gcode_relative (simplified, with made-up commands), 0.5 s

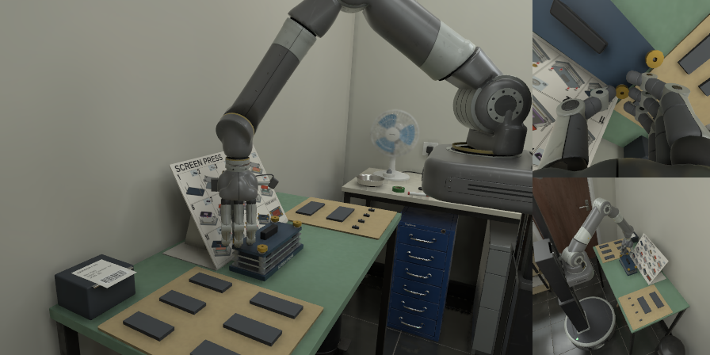R 578 202 98, 0 0 -100, -59 81 0, 20, tips 0 -21 175, 30 17 176, 0 22 178, -30 16 176. Base. Camera 88 968 481, 46 -85 -24, -88 -48 2

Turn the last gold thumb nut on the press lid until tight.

G91 G1 X-0.1 Y-0.4 Z-0.4 A0.1 B-0.1 C-62.3 S5.0
M100 (thumb) 0.0 -2.1 1.1
M100 (index) 0.0 1.3 0.5
M100 (ring) 0.0 1.3 0.0
